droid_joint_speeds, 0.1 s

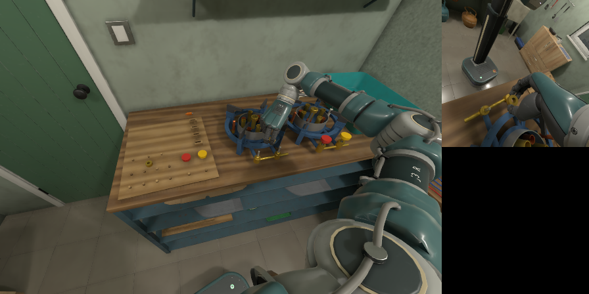R joints 67 78 -66 81 120 -102 -106, 418 -414 141, 1 1 -100, -38 92 0, 18, tips 15 29 124, 24 62 126, 7 62 125, -10 42 56, -22 41 51. Torso joints 723. Base. Head -28 48. Camera 122 -43 583, 59 -31 -75, -47 -88 0

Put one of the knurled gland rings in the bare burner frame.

[-0.14, -0.03, -0.05, -0.24, -0.15, -0.17, -0.61, 0.97, 0.000, 0.000, 0.000, 0.000, 0.000, 0.000, 0.000, 0.000, 0.000, 0.000, 0.000, 0.000, 0.000, 0.000, 0.000, 0.000, 0.000, 0.000, 0.00, 0.00, 0.00]
